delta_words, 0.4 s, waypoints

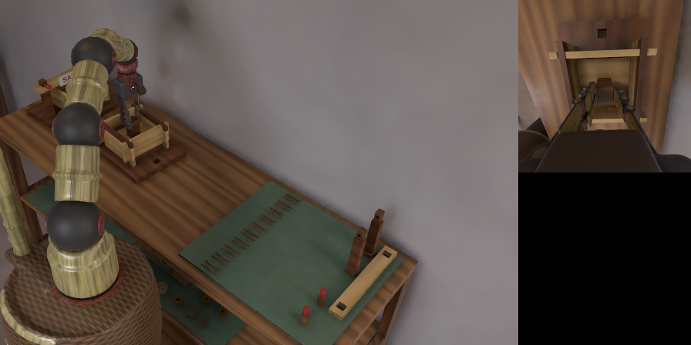R -394 1222 1657, -1 100 0, 69 1 72, 35. Base. Camera 2161, 3 66 75, 100 -5 0

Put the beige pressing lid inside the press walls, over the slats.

R down 6 close 10
